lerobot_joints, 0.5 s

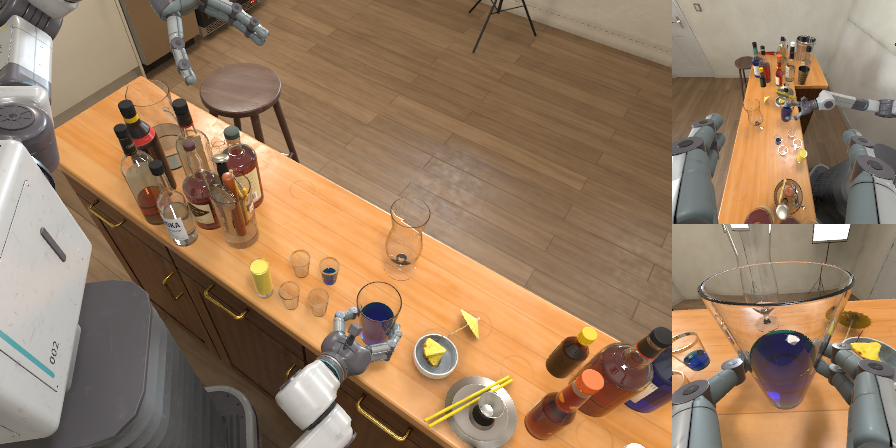R joints 22 27 -36 95 -127 31 -110, 587 6 76, 65 65 -38, 71 -71 0, 64, tips 0 -42 145, 12 40 146, -12 39 146. L joints 74 103 -41 119 -45 67 -116, 372 299 509, 54 -63 -57, -76 -65 0, 126, tips 0 75 145, 12 -74 147, -12 -74 147. Torso joints 431. Camera 447 -412 970, 9 60 -80, 99 -15 0
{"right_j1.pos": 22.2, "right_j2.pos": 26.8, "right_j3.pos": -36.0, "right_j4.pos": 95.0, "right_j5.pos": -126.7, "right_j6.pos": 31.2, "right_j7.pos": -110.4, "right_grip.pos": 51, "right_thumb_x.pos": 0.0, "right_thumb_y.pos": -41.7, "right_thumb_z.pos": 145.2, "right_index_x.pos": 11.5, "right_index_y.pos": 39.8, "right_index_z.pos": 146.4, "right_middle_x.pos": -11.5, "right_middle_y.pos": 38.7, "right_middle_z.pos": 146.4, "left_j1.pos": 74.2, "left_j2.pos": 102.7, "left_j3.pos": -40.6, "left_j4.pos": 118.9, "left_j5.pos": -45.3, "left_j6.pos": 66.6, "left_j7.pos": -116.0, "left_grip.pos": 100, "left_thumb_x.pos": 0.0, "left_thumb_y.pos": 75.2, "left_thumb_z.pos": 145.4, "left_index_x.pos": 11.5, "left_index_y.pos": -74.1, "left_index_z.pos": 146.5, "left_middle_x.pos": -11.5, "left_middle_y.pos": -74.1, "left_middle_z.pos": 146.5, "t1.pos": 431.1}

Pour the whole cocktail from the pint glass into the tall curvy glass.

{"right_j1.pos": 29.4, "right_j2.pos": 21.8, "right_j3.pos": -34.0, "right_j4.pos": 98.3, "right_j5.pos": -126.7, "right_j6.pos": 45.7, "right_j7.pos": -102.7, "right_grip.pos": 39, "right_thumb_x.pos": 0.0, "right_thumb_y.pos": -6.2, "right_thumb_z.pos": 135.4, "right_index_x.pos": 11.5, "right_index_y.pos": 9.9, "right_index_z.pos": 139.5, "right_middle_x.pos": -11.5, "right_middle_y.pos": 8.8, "right_middle_z.pos": 139.4, "left_j1.pos": 74.3, "left_j2.pos": 102.9, "left_j3.pos": -40.7, "left_j4.pos": 119.0, "left_j5.pos": -45.2, "left_j6.pos": 66.5, "left_j7.pos": -116.2, "left_grip.pos": 100, "left_thumb_x.pos": 0.0, "left_thumb_y.pos": 75.2, "left_thumb_z.pos": 145.4, "left_index_x.pos": 11.5, "left_index_y.pos": -74.1, "left_index_z.pos": 146.5, "left_middle_x.pos": -11.5, "left_middle_y.pos": -74.1, "left_middle_z.pos": 146.5, "t1.pos": 431.6}
